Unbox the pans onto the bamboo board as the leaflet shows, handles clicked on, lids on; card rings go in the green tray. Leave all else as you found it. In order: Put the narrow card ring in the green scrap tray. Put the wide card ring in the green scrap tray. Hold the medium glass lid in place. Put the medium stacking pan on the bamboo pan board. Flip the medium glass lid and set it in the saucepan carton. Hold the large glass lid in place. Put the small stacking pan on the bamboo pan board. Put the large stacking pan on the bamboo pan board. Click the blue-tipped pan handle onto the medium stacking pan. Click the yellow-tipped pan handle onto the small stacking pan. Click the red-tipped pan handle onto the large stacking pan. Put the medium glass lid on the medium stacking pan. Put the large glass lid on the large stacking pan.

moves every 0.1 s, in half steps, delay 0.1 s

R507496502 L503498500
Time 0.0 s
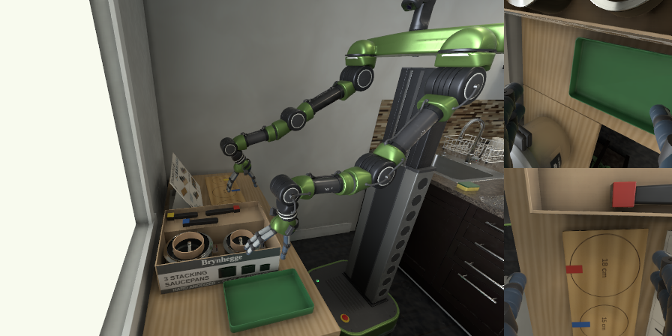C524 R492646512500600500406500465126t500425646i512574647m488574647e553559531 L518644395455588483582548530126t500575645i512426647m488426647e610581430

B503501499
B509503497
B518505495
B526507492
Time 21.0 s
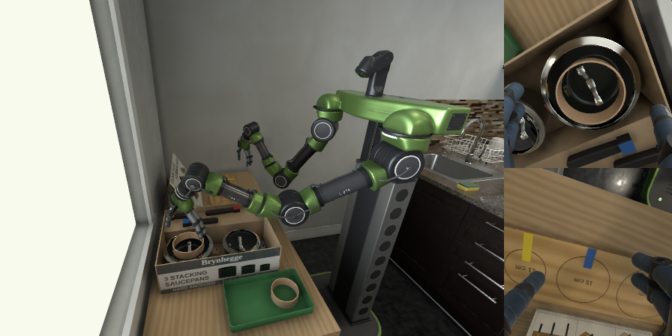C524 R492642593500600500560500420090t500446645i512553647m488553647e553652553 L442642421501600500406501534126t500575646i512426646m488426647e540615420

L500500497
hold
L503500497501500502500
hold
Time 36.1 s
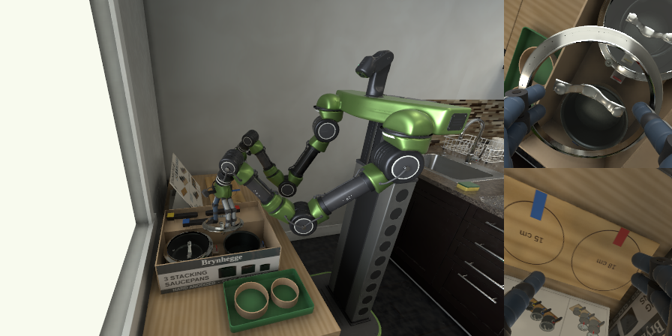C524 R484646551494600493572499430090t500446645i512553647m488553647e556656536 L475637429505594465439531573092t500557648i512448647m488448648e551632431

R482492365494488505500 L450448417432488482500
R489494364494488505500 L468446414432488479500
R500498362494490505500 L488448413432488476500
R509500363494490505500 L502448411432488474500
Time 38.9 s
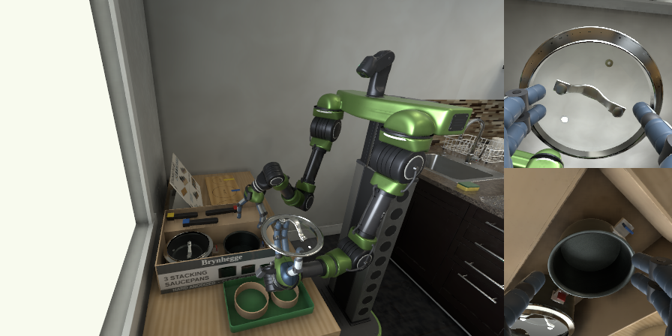C524 R503654453487597480585500447090t500446645i512553647m488553647e569656503 L529604367501400500525500403092t500557648i512448647m488448647e604663417

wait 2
R501498504 L503494503
L502494506
R501500504
R501500504
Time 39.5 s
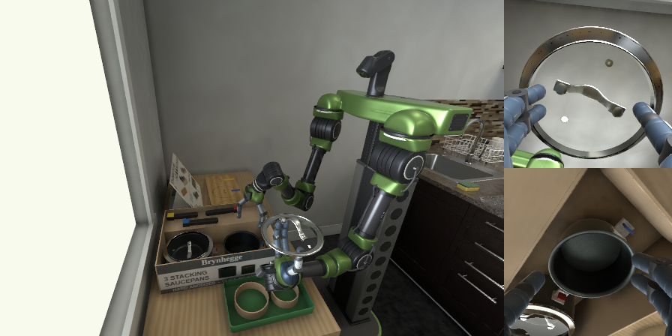C524 R503654453487597480585500447090t500446645i512553647m488553647e569656503 L529604367501400500525501403092t500557648i512448647m488448647e604663418

hold
hold
hold
R495506488500498500500
R485518471
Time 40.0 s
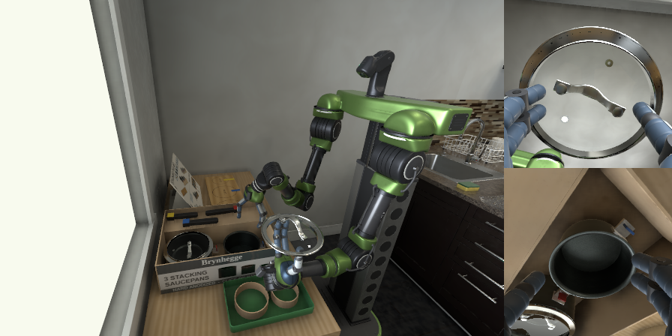C524 R503654453487597480585500447090t500446645i512553647m488553647e569657503 L529604368501400500525501403092t500557648i512448647m488448647e604663418

R474534448500496500500
R469548437500496500500
R475560443498496501500
R480566459498496501500
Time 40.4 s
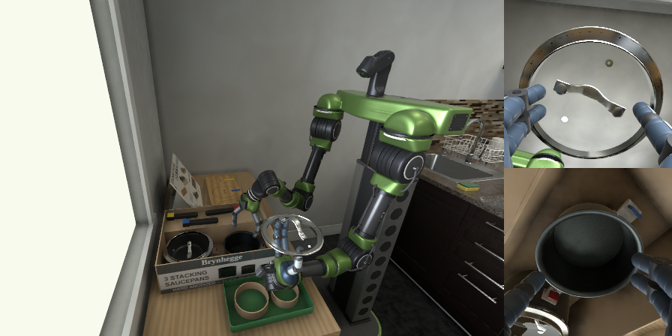C524 R497663442488597480586500450090t500446645i512553647m488553647e567655500 L529604367501400500525501403092t500557648i512448647m488448647e604663418

R490568479
R498566494
R501552502
R503536503
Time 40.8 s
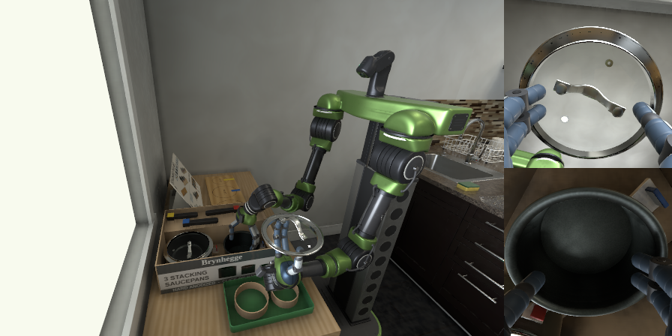C524 R496674439488597480587500451090t500446645i512553647m488553647e568656501 L529604368501400500525501403092t500557648i512448647m488448647e604663418

R503518503
R503508503
Ri500502500
Ri500503499
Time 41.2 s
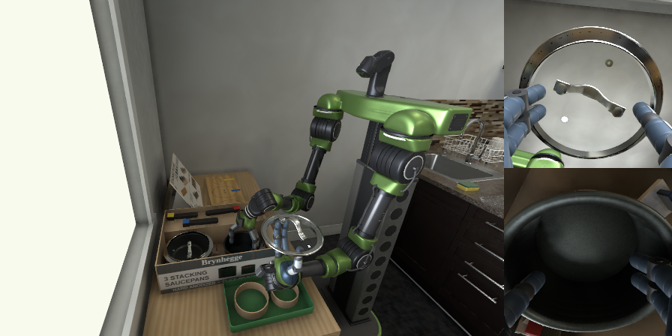C524 R496677440488597480587500451089t500446645i512551647m488553647e570657503 L529604368501400500525501403092t500557648i512448647m488448647e604663418

hold
Rt500490500i500509500m500509500
Rt500495502i500503502m500504501
Rt500495502i500500502m500504501
Rt500497503i500499503m500502502
Rt500497502i500502502
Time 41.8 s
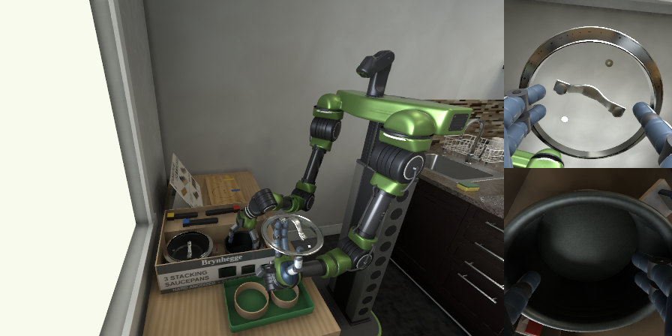C524 R496677440488597480587500451099t500439647i512554649m488558648e570657503 L529604368501400500525501403092t500557648i512448647m488448647e604663418

Rt500495501i500507500m500502501
Rt500489498i500511499m500506500
Rt500482495i500513498m500509499
Rt500473489i500517495m500513497
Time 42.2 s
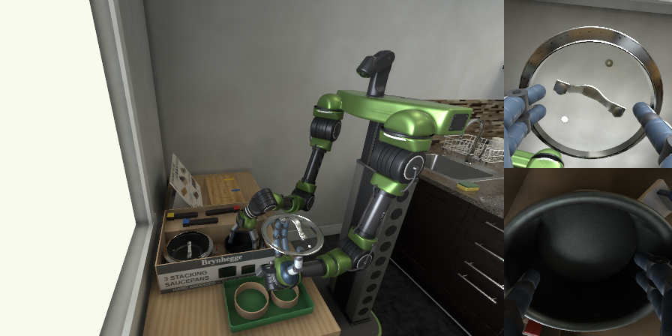C524 R496677440488597479587500451103t500438650i512558651m488560650e570657503 L529604367501400500525501403092t500557648i512448647m488448647e604663418

Rt500470486i500522493m500519494
Rt500471486m500521492
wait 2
R501496502
R501488502
R501468502
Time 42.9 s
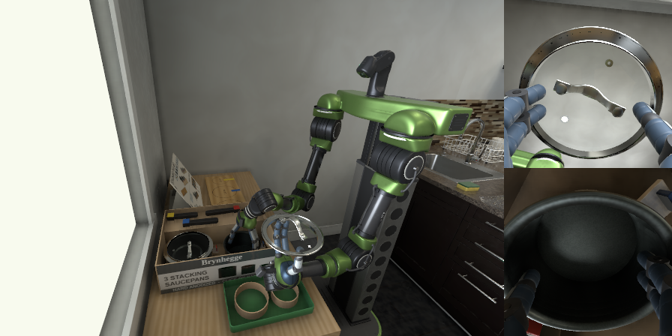C524 R496677440488597480587500451105t500438651i512560651m488561650e570657503 L529604367501400500525501403092t500557648i512448647m488448647e604663418

R501442502
R501414502
R501390502
R500378506
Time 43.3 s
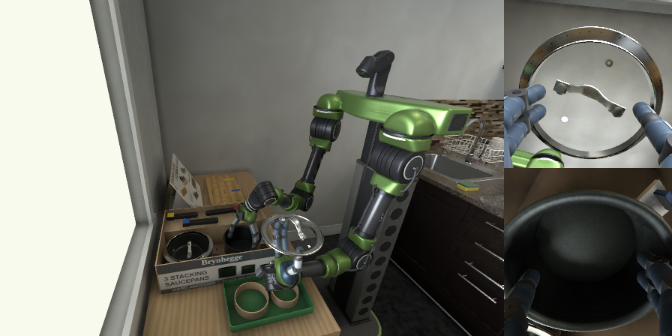C524 R496667440488597480587501451106t500437651i512560651m488561650e568655500 L529604367501400500525501403092t500557648i512448647m488448647e604663418

R498376513
R488392529
R479412549
R467440576
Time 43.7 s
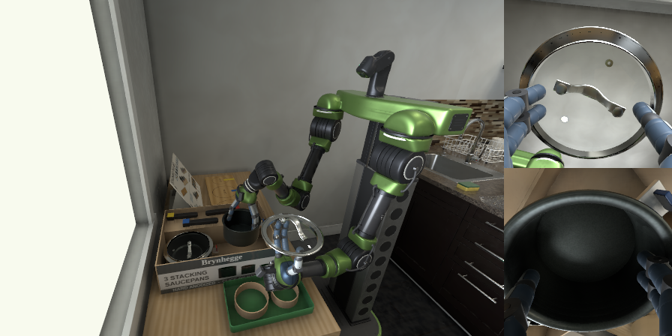C524 R494646442488597480587500451106t500437651i512560651m488561650e561650494 L529604367501400500525501403092t500557648i512448647m488448647e604663418

R457464597
R453482614
R452492623
R456494627
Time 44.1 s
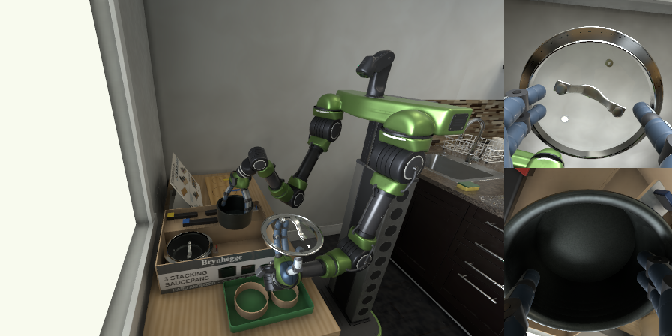C524 R485640463488597479587500451106t500437651i512560651m488561650e554649501 L529604368501400500525500403092t500557648i512448647m488448647e604663418

R462496630500498500500
R466496632
R472496633
R476498634
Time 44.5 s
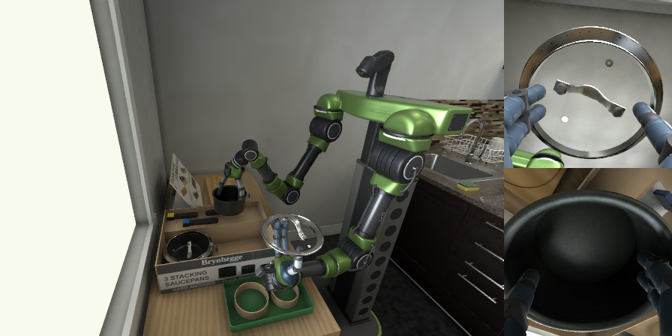C524 R478640483489597479588500452106t500437651i512560651m488560650e552651510 L529604368501400500525500403092t500557648i512448647m488448647e604663418

R481500635
R485502636501500502500
R488504637
R490510635501498502500
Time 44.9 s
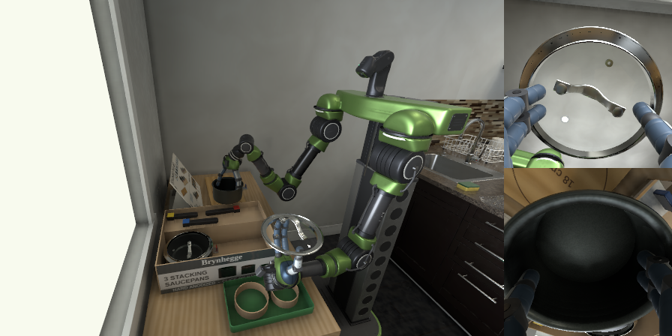C524 R474641508489597479588500452106t500437651i512560651m488560650e550653521 L529604368501400500525500403092t500557648i512448647m488448647e604663418

R488512634
R487514632
R484516632500500500500
R483520631
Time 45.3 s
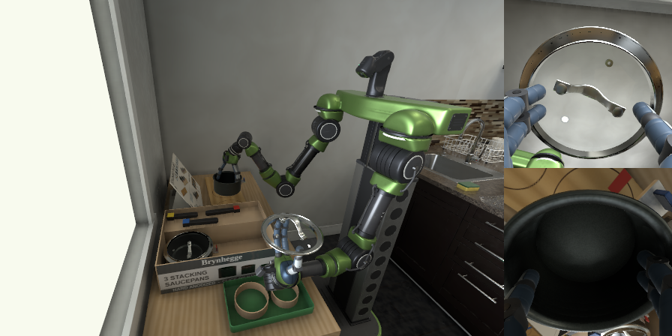C524 R471644533489597479588500453106t500437651i512560651m488560650e551654533 L529604368501400500525500403092t500557648i512448647m488448647e604663418

R480520630
R476522629
R475524627501500502500
R475530619
